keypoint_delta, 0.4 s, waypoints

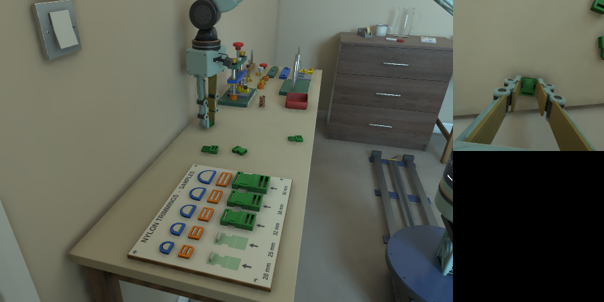R -61 456 1065, 0 100 0, -49 0 -87, 33. Camera 484, 0 48 88, 100 -1 0

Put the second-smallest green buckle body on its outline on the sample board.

R500480499497500495503500505
